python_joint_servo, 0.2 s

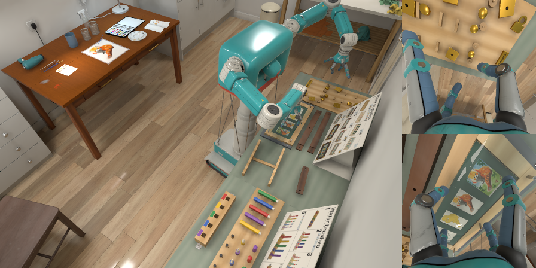R joints 77 34 -81 116 78 -84 -81, 335 -72 71, 0 -1 -100, -100 3 0, 93, tips 0 -54 124, 77 0 122, 0 52 124, -77 0 122. L joints 72 94 -76 124 -84 77 -62, 359 391 160, 0 0 -100, -29 -96 0, 45, tips 0 29 123, 96 0 109, 0 -29 123, -96 0 108. Torso joints 464. Base. Camera 738 -1179 1246, -46 44 -77, 73 69 -4
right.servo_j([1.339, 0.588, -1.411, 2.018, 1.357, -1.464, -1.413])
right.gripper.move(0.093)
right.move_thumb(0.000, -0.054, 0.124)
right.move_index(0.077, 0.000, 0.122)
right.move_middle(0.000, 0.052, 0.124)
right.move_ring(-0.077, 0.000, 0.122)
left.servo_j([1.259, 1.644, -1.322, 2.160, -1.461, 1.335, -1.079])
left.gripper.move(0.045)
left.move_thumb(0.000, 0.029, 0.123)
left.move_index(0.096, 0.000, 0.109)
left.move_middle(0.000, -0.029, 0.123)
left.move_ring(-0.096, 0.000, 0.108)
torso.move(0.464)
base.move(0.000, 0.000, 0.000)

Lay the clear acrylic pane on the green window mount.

right.servo_j([1.365, 0.463, -1.425, 1.938, 1.354, -1.465, -1.493])
right.gripper.move(0.078)
right.move_thumb(0.000, -0.045, 0.123)
right.move_index(0.076, 0.000, 0.122)
right.move_middle(0.000, 0.038, 0.123)
left.servo_j([1.259, 1.643, -1.322, 2.160, -1.461, 1.336, -1.078])
left.move_index(0.097, 0.000, 0.109)
left.move_ring(-0.096, 0.000, 0.109)
